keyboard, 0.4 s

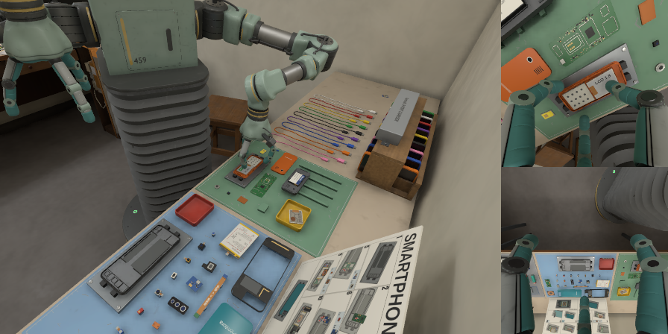R -352 270 485, 0 100 0, 89 0 45, 142, tips 0 -82 147, 71 41 147, -71 41 147. L 40 543 678, -3 100 -4, -55 -5 -83, 72, tips 0 44 147, 38 -22 147, -38 -22 147. Base. Camera 584, 4 65 76, 100 -6 0

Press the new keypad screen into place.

R> a1 L> f19 w3 i1 l1
